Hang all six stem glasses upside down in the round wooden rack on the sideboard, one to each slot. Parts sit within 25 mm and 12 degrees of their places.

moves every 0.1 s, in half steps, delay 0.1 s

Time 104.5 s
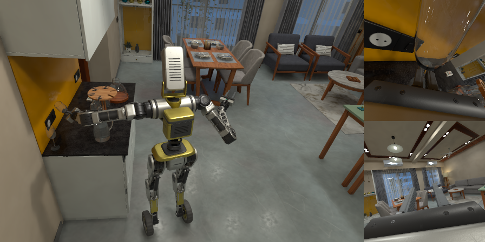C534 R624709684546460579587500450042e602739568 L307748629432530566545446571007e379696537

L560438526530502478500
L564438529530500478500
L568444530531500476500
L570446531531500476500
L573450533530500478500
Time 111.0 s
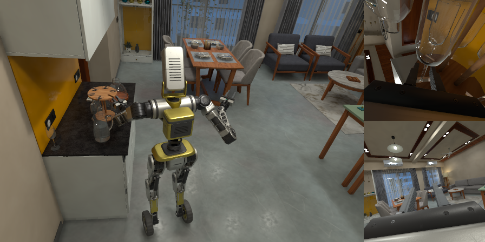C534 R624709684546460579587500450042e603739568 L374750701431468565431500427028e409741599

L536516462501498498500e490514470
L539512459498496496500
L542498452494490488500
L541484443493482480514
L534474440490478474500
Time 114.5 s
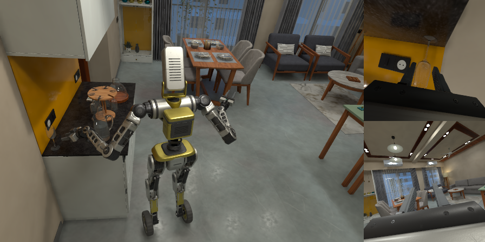C534 R624709684546460579587500450042e603739568 L313772576411542516483500402042e414743518

L466528502500500503500
L480514503
L490506503e491496505
L496502502
hold
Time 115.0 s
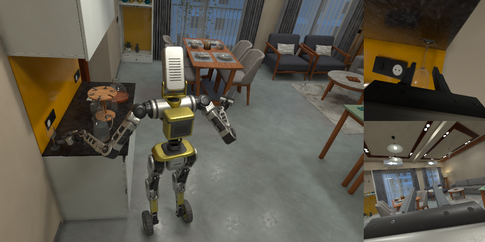C534 R624709684546460579587500450042e602739568 L307776576410541516483500402042e411744521

hold
hold
L480504503
L458512505
L447518510
L447522510
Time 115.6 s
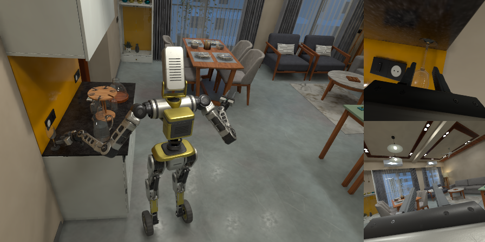C534 R624709684546460579587500450042e602739568 L302778577410541516483500401042e407744526

L453520509
L460518507
L471514505
L480508503
L492504501
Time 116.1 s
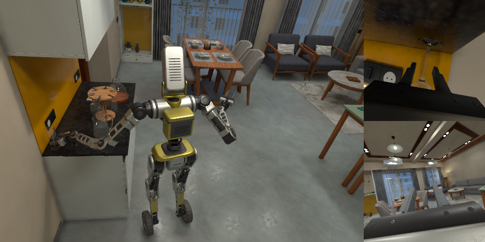C534 R624709684546460579587500450042e602739568 L291783579410541516483500402042e401743535

L497502500
hold
L500500500500500500460
L500500500500500500460
L500500500500500500460
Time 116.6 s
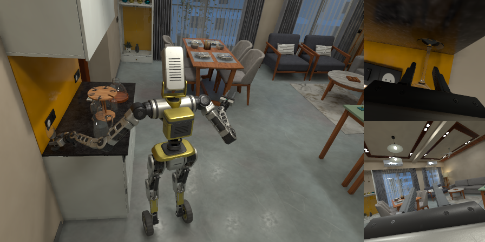C534 R624709684546460579587500450042e602739568 L290783579410541516483500401012e401743535

L500500500500500500488
hold
hold
L500482500
L502460501
L507434508492502504500
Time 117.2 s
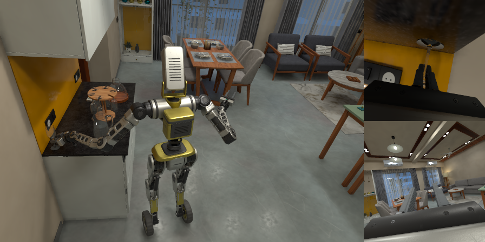C534 R624709684546460579587500450042e602739568 L290779579410541516483500402007e400741533

L513422515484502508500e487468467
L522412524474502510500e486466472
L528412529469504514500e486468479
L531416532466506514500
L533424533465504516500
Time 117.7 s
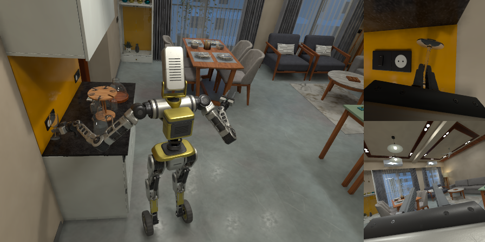C534 R624709684546460579587500450042e602739568 L297757585407535510481475405007e396733527

L533428533465504516500
L533432533467504517500
L533434533467506517500
L534438534467506517500e475464506
L536440535466504514500
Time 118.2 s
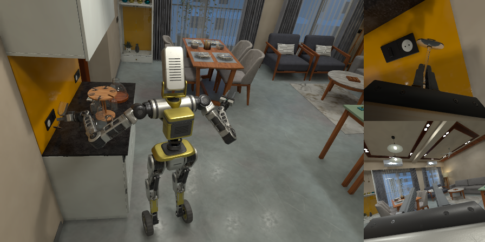C534 R624709684546460579587500450042e602739568 L306739594403523505483444419007e391726527

L536442535468504516500
L538444536467506517500
L540448536467506517500
L542452537467504517500e475458519
L542456537467504517500e476458522
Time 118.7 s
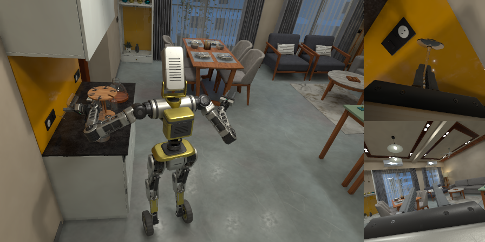C534 R624709684546460579587500450042e602739568 L316725604400509504490419442007e385716531

L545458537468506518500e480464523
L548462537468506518500
L550466536467506517500
L552470535467506517500
L553474536468508518500
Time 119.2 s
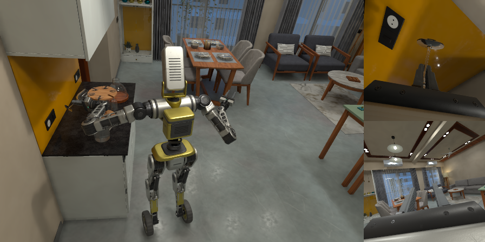C534 R624709684546460579587500450042e602738568 L329715614401495509502405470007e381712537

L558478537468508518500
L559482538468506518500
L560486536468506518500
L560488536468506518500
L560492536468506518500
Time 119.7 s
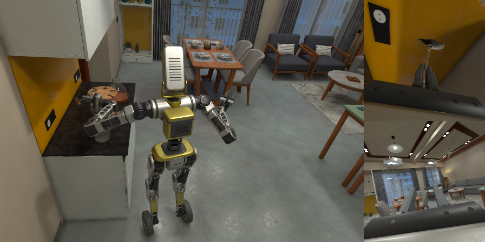C534 R624709684546460579587500450042e602738568 L345711623403482518518402499007e382719543

L564496539468506518500
L564498539467506520500
L564502539467506520500
L562506540468504518500
L563510543468502518500
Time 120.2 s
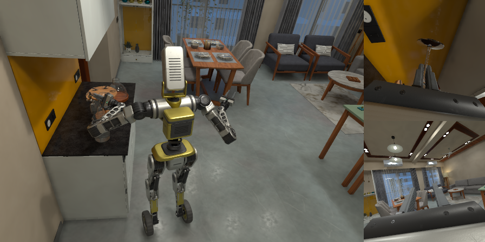C534 R624709684546460579587500450042e602738568 L362711634408473530535410526007e385728551

L561514545465502519500
L559518545465500519500
L556520546467500520500e515526542
L551524545468500518500e517522541
L547528544468498518500e518522539
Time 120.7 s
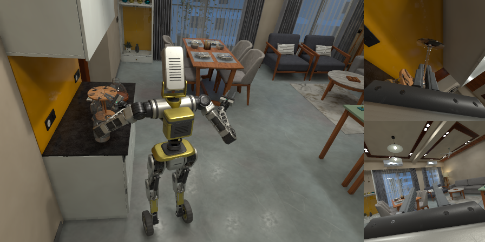C534 R624709684546460579587500450042e602739568 L377716646413469539549430552007e389736562

L541532545469498521500
L535536547469498521500
L526538545469496521500
L518540542470496522500
L511542541470496522500
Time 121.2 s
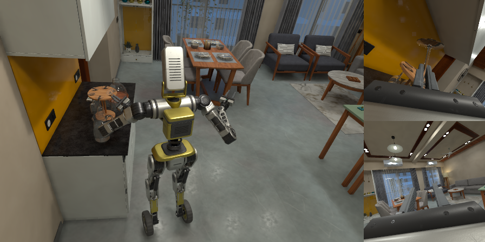C534 R624709684546460579587500450042e602739568 L385726658418464545557458570007e394741571

L504544541470496522500
L497548543472496524500
L490550543472496524500
L484552543476494522500
L480554543478494519500
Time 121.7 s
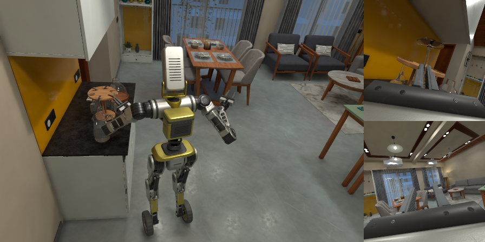C534 R624709684546460579587500450042e602739568 L384739669424460551559491580007e398743577

L480544535486498512500
L485530523494500505500
L490516513497500500500
L497508508
hold
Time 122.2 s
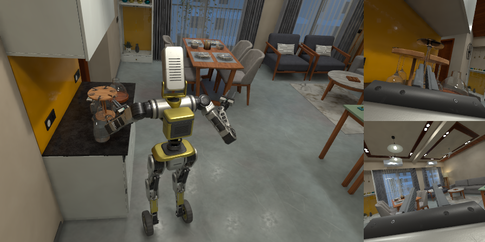C534 R624709684546460579587500450042e602739568 L380746675426459553559500581007e401744581

hold
hold
L495500504
L490502507
L484502511
L479500514
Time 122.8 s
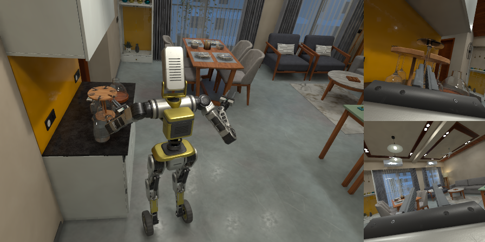C534 R624709684546460579587500450042e602739568 L379747677426459553558499581007e401744582

L475500516
L473502515
L475504513
L477504513
L484508511
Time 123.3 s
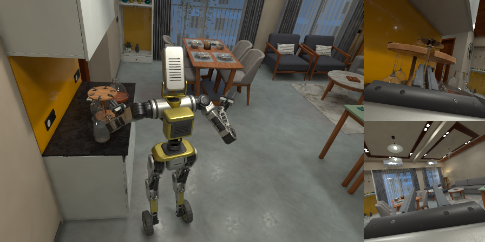C534 R624709684546460579587500450042e602739568 L372747681426459553558499581007e401743585

L492510507
L498508503
L500506500500500500521
hold
hold
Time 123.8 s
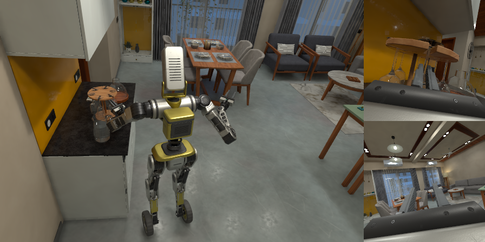C534 R624709684546460579587500450042e602739568 L371749681426459553559499581028e402743587

hold
hold
hold
L508504493
L518510486
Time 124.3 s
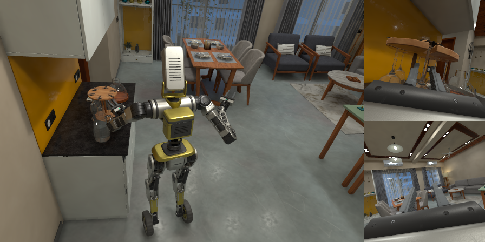C534 R624709684546460579587500450042e602739568 L371749681426459553559499581028e402743586

L530518478e501506488
L536520472
L542520472
L548520471499500502514
L565512474
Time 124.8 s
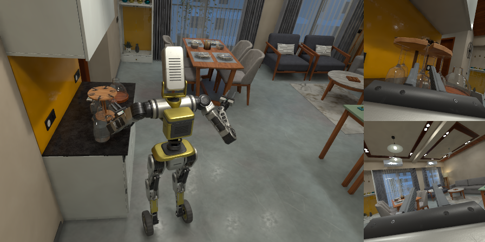C534 R624709684546460579587500450042e602739568 L381755674426459554559500581042e404746582

L584504476502500501500
L591498480
L586496480500498500540
L568494484500498500540
L549494489500500500539
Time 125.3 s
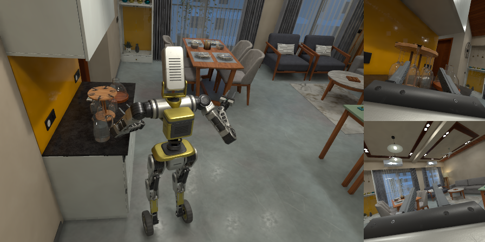C534 R624709684546460579587500450042e602739568 L403754669426459553558500581082e410751581

L525498494
hold
hold
hold
hold
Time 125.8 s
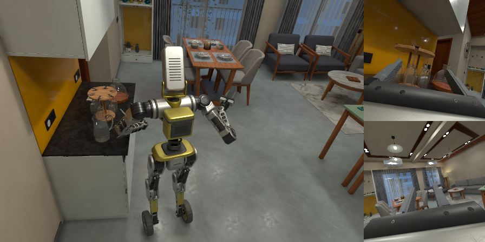C534 R624709684546460579587500450042e602738568 L406754668426459553558500581110e411752581

hold
L500500500
hold
hold
hold
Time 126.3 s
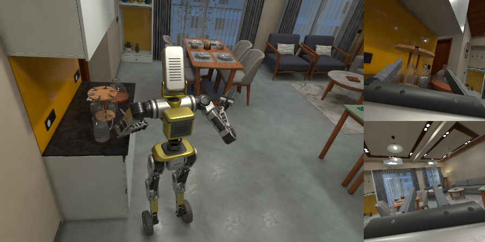C534 R624709684546460579587500450042e602738568 L406754668426459553558500581110e411752581

done
